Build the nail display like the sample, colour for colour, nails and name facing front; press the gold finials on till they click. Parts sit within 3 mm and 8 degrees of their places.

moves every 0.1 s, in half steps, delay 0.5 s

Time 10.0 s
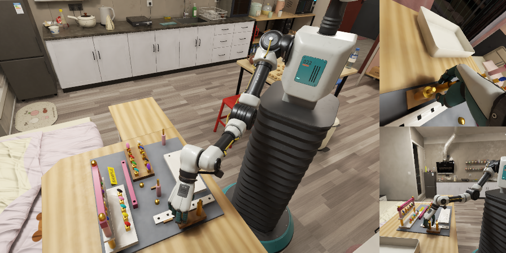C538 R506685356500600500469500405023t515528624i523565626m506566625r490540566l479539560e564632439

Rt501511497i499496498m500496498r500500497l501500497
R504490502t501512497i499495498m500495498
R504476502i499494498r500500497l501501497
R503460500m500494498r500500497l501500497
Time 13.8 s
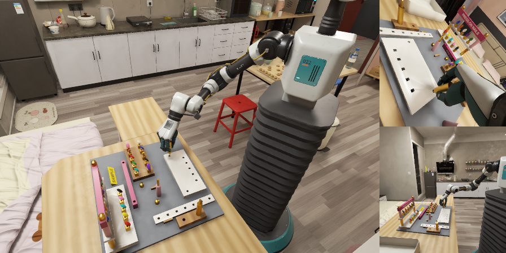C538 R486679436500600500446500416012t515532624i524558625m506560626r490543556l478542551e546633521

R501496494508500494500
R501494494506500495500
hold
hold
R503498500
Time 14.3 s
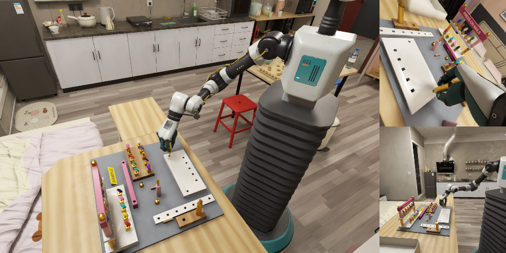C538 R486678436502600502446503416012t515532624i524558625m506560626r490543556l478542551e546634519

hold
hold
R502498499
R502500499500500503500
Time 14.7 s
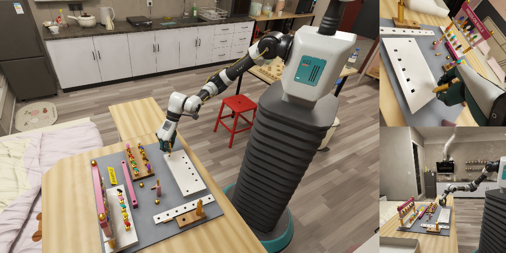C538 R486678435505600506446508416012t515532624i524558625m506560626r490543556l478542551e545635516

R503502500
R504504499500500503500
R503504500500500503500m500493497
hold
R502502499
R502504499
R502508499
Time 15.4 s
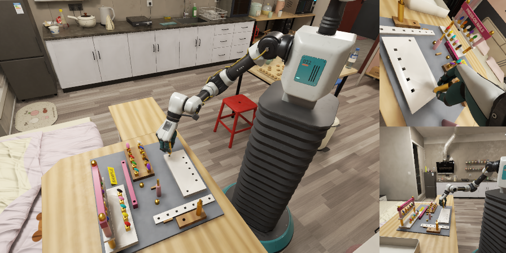C538 R486679435504600506446508416012t515532624i524558625m506560626r490543556l478542551e546636516

R502508499
R502508499
R503510500
R502498499
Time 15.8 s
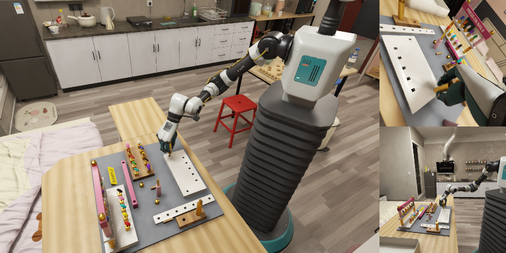C538 R486680435503600506446507416012t515532624i524558625m507560625r490543556l478542551e547636516

hold
hold
hold
Ri499496499m499494497
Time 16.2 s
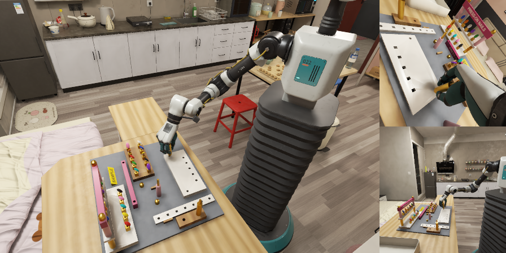C538 R486681435503600506446507416012t515532624i524558625m507560625r490543556l478542551e547637515

hold
hold
R503496500
R503492500
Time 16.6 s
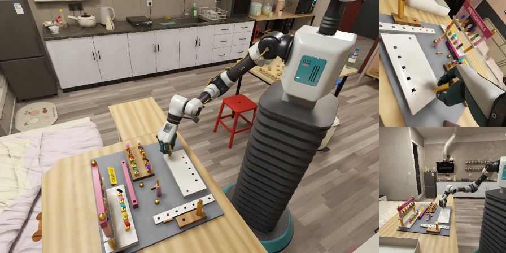C538 R486682435503600506446507416012t515532624i524558625m507560625r490543556l478542551e547637515

R503488500
R502482499
R502482499
R502484499
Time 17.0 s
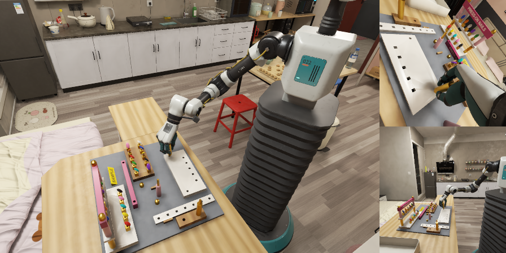C538 R486682435503600506446507416012t515532624i524558626m506560625r490543556l478542551e547637515

R502488499
hold
hold
hold
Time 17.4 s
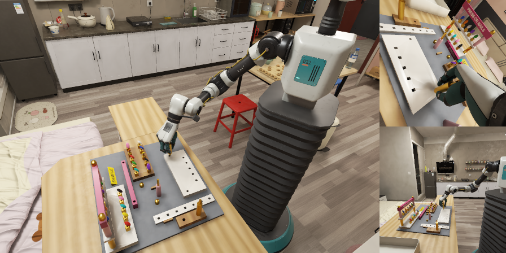C538 R486680435503600506446507416012t515532624i524558626m506560625r490543556l478542551e547636516

R502500499496500501500
R503504500492500503500
R504506502491500505500
R502506503491500505500t499511497m500495498
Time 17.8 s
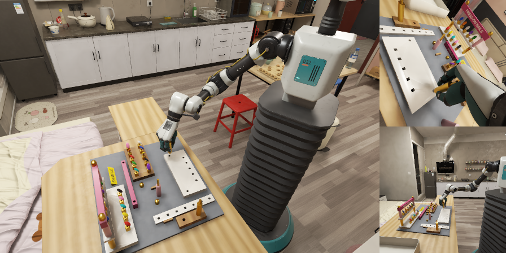C538 R486678435503600506446507416012t515532624i524558626m506560625r490543556l478542551e546635516

R501504502492500503500
hold
R502504499
R502506496
R503510498
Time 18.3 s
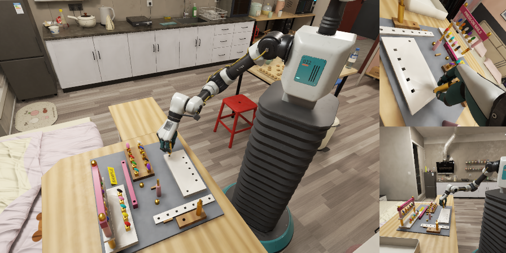C538 R486679435501600502446503416012t515532624i524558626m506560625r490543556l478542551e546635519

R502508499
R502508499
R502508499
R502508499
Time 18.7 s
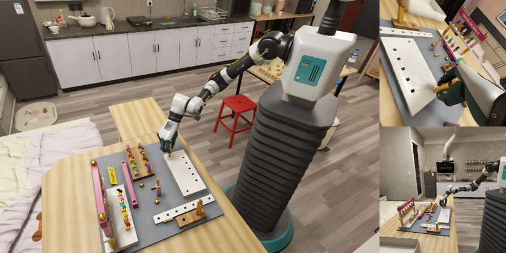C538 R486680436500600499446499416012t515532624i524558626m506560625r490543556l478542551e547634521

R502510499
R502506499
hold
hold
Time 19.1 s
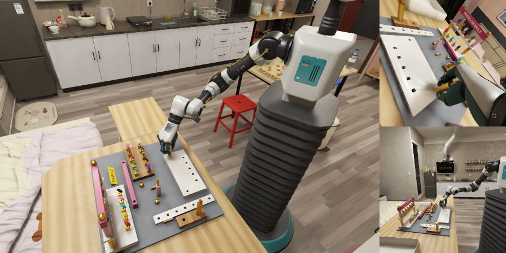C538 R486683435500600499446499416012t515532624i524558626m506560625r490543556l478542551e548636520

R502500499t501508498i499497499m500496499
Rt500502500i500499500m500499500
Rt500499500i500501500m500501500
Rt500497500i500503500m500503500
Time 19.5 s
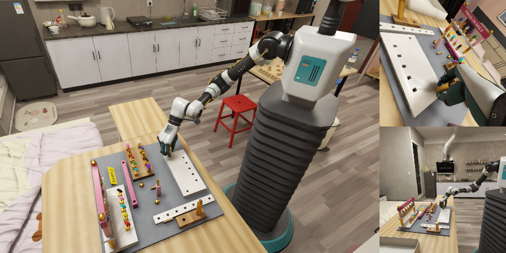C538 R486685435500600499446499416012t515532624i524558626m506560625r490543556l478542551e549637519

Rt500495500i500507500m500506500
Rt500490500i500513500m500511500r500499502l500499501
Rt500494500i500510500m500507500r500498506l500498505
Ri500505500r500498504l500499504
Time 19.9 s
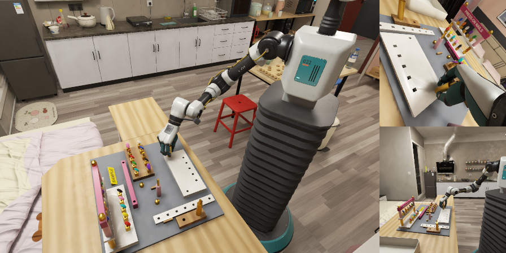C538 R486685435499600499446499416014t515531624i524558626m506561625r490543556l478542551e549637519

Rr500498506l501499506
Rr500499505
R502494499r500499505l501499504
R502482499r500500502l500500502
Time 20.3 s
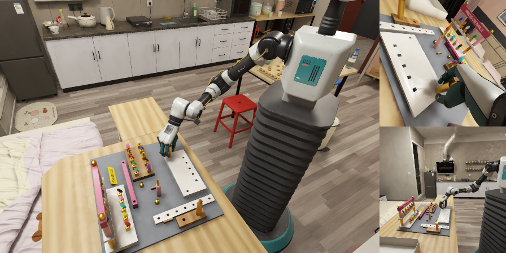C538 R486685435500600499446499416030t514524625i524568626m506569625r490543557l478541551e549637519

R502464499r500500501l500500501
R502436499
R502414499
R502408499
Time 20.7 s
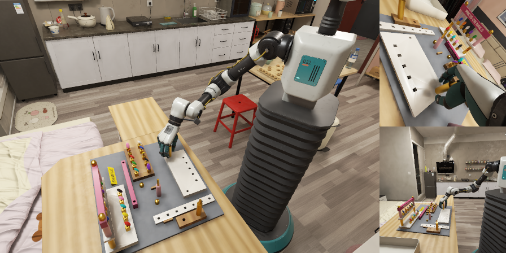C538 R486685435500600499446499416033t514522624i524571626m506571625r490540564l479539558e549637519

R503420498
R509448485500494500500
R518470468500488500500
R530488438500476500500
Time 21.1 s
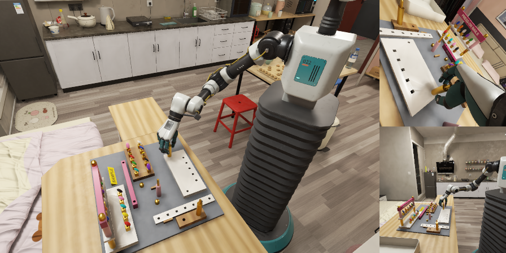C538 R486679435499600499446499416033t514522624i524571626m506571625r490540566l479539559e547634521

R541494411500464500500
R553498386500454500500
R558498374502450499500
R561498367502446499500
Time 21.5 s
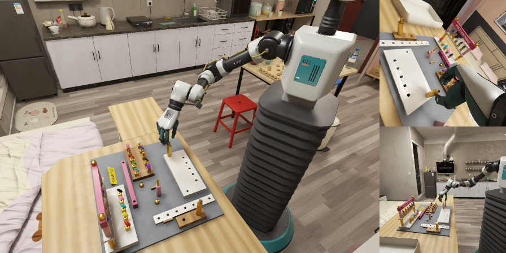C538 R487664434499600499448499415033t514522624i524571626m506571625r490540566l479539559e539624526

R562496369500446500500
R563496371498446501500
R561494375500446503500
R561494375501448502500
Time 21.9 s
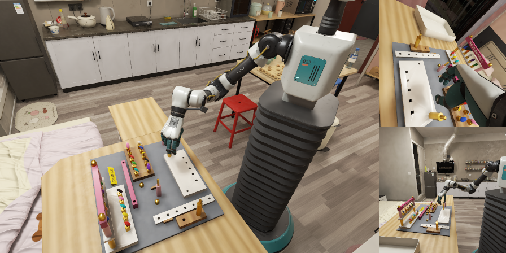C538 R495663416500600499471499404033t514522624i524571626m506571625r490540566l479539559e544638505

R559496379501450502500
R551498398498458501500
R540500425498466501500
R524504456498480501500
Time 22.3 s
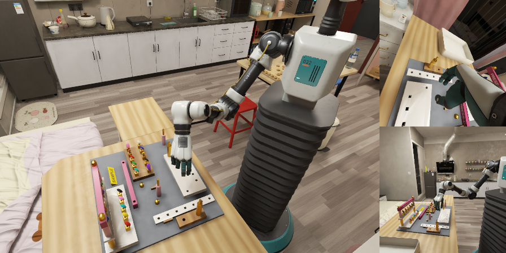C538 R506663389501600499508499400033t514522624i524571626m506571625r490540566l479539559e553643470

R512504480500490500500
hold
R502498499
hold
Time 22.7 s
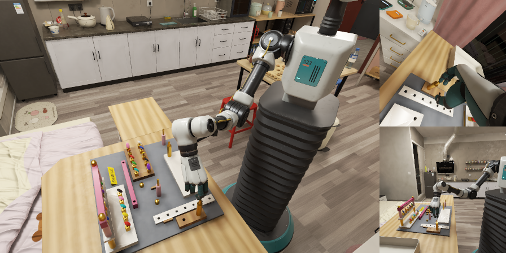C538 R517663366500600500539500408033t514522624i524571626m506571625r490540566l479539559e557633445

hold
hold
hold
hold
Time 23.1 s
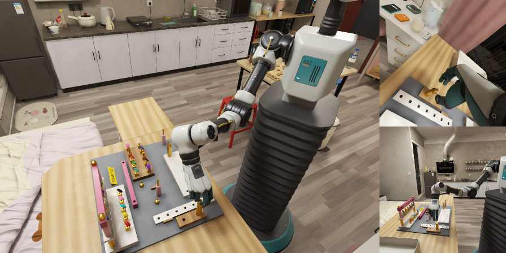C538 R519664362500600500546500411033t514522624i524571626m506571625r490540566l479539559e558628439

R504496505
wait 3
R503508500
R503520500
R503544500
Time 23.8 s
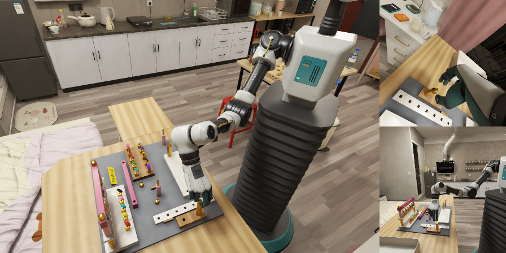C538 R518664362500600500546500411033t514522624i524571626m506571625r490540566l479539559e558628439

R503562500498500501500
R503572500
R503570500
R503554500
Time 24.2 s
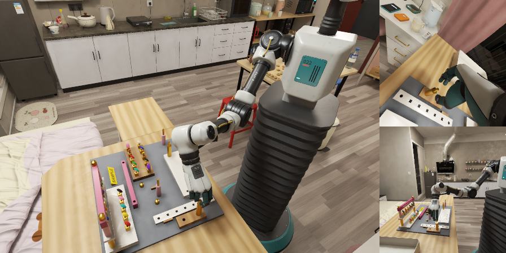C538 R518665362500600500546500411033t514522624i524571626m506571625r490540566l479539559e558629439

R504536502t501505500i500494500m500495500
R503516500
Rt500505500i500494500m500495500
R503498500t500504500i500494500m500495500
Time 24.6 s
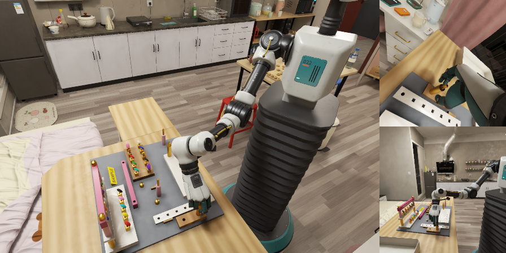C538 R518678362500600500546500411033t514522624i524571626m506571625r490540566l479539559e559630440

Rt500504500i500494500m500495500
Rt500504500i500493500m500495500
Rt500504500i500493500m500495500
Rt500499500i500498499m500495500
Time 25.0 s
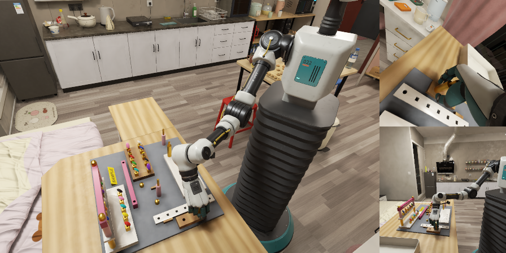C538 R518685362500600500546500411024t515527624i524566626m506567625r490540566l479539559e559630440

Rt500503499i499496498m500499499
Rt501508498i499495498m500498498r500500499l500500499
R501490502t501511497i499494498r500500497l501500497
R503476500m500497499
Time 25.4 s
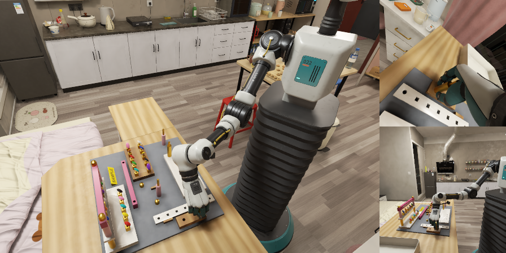C538 R519685362500600499546499411015t515530625i524560626m506561626r490540566l479539559e559630440

R503460500r500500497l501501497
R504448502r500500497l501500498
R501452507i498494498m500496498l500500498
R497468515t502510497i498493498m500495498r500500497l500500498
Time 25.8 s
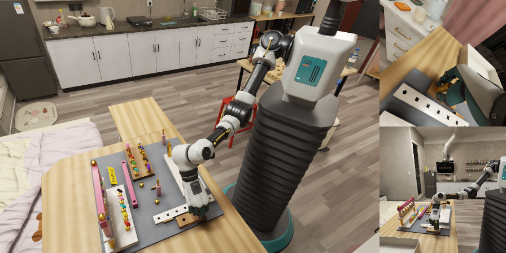C538 R519685362500600499546499411014t515530624i524558626m506560625r490540565l478539559e559630440

R486488534t502512497l500500498
R476496557r500501497l500501498
R467496577l500501498
R463496588i498492498
